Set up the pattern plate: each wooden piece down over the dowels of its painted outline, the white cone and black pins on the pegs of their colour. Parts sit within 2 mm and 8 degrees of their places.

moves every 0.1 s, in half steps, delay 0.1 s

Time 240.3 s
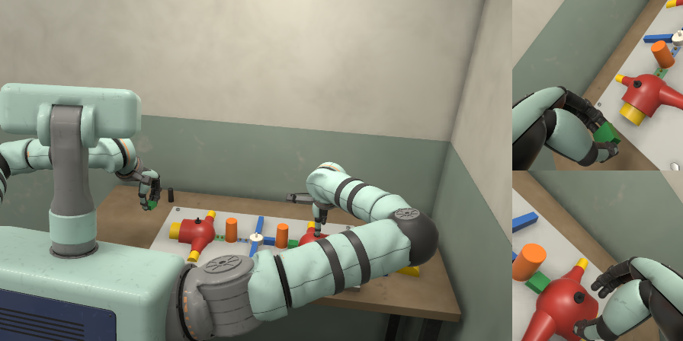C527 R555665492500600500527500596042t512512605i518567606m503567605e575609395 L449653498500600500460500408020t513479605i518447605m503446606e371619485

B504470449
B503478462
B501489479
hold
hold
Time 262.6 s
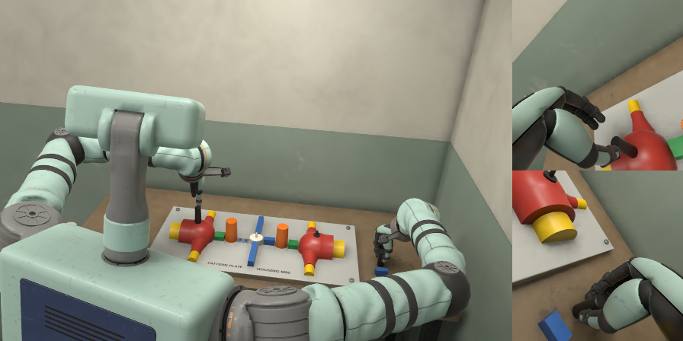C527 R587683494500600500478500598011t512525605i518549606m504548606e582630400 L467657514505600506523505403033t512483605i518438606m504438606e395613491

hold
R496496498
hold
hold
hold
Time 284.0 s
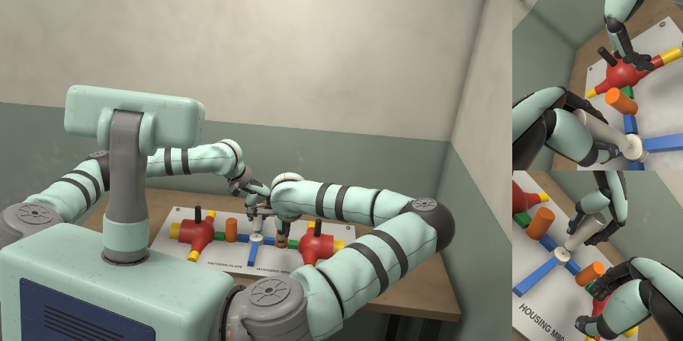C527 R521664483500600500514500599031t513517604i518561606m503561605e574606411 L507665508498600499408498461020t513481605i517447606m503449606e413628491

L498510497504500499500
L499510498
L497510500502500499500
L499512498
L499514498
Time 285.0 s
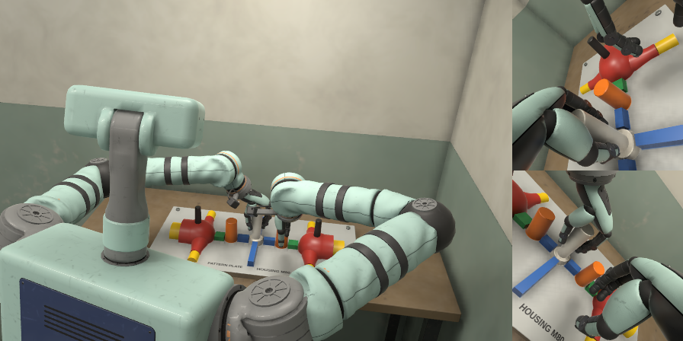C527 R521664483500600500514500599031t513517604i518561606m503561605e574606411 L507673508499600502408499461020t513481605i517447606m503449606e412632491

R497486492t500498500i500503499m500503499 Lt500493499i500504499m500503499
R494474485t500492501i500508500m500508500 Lt500498500i500501500m500501500
R489462476t500491500i500509500m500509500 Lt500501500i500499500m500499500
R487452470 L499496498t500501500i500499500m500499500
R483440465 L499490498t500502500i500498500m500498500
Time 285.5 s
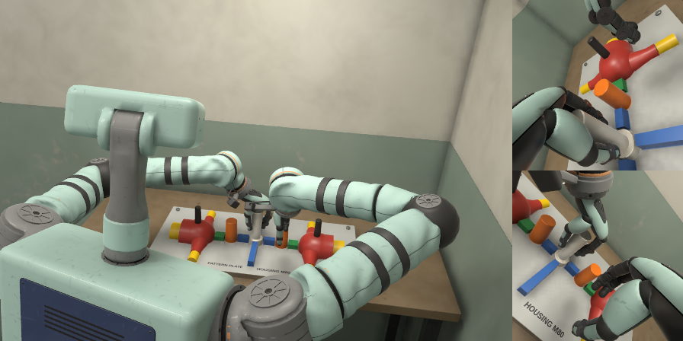C527 R519657478500600501514499599048t513509604i518570606m503570605e574601408 L507673508498600501408499461023t513483605i518446606m503448606e412632491

R481434459 L498482497t500502500i500497500m500497500
R484440462 L498470497t500505500i500493500m500493500
R485450471 L499458498t500508499i500489499m500487499
R490464480 L499440498t500511499i500486499m500484499
R492478486 L499426498t500506499m500489499
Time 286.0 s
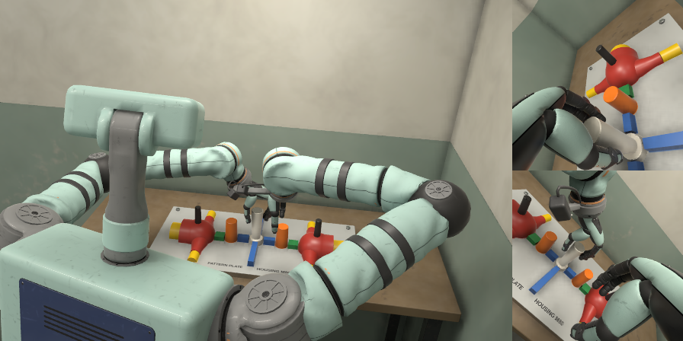C527 R516643470500600501514499599050t513508604i518570606m503571605e573592403 L507663508499600502408499461043t513491605i518435605m503435606e412627491

R497488492 L499414498499500498500t500502500
L499408498t500499500i500498500
L499418498499500498500
L499432498
L499452498
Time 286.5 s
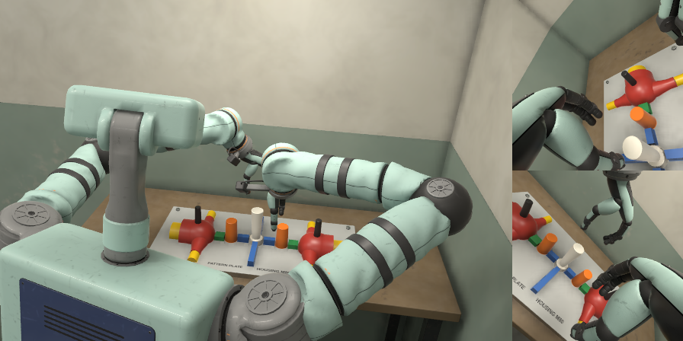C527 R515642469500600500514500599050t513508604i518570606m503571605e573591402 L507641508500600501408500461050t513492604i518429605m503430605e414615491

L498470497
L499484498
hold
hold
hold
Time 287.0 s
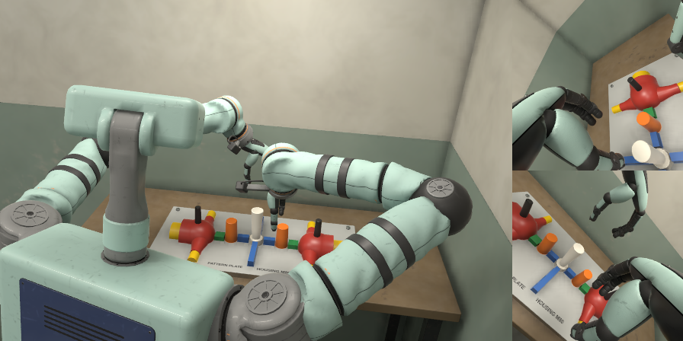C527 R515642469500600500514500599050t513508604i518570606m503571605e573591402 L507638508500600501408500461050t513492604i518429605m503430605e414613490

hold
hold
hold
hold
hold
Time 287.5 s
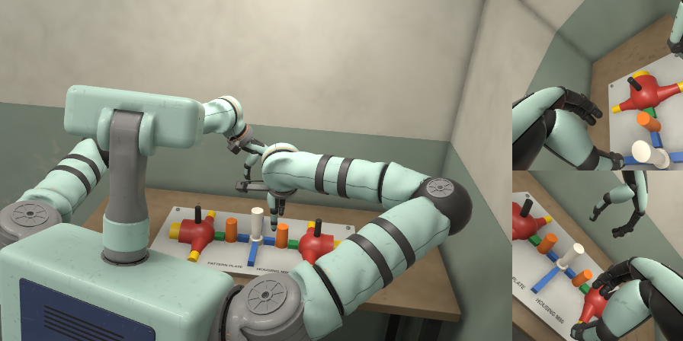C527 R515642469500600500514500599050t513508604i518570606m503571605e573591402 L507638508500600501408500461050t513492604i518429605m503430605e414613490

done
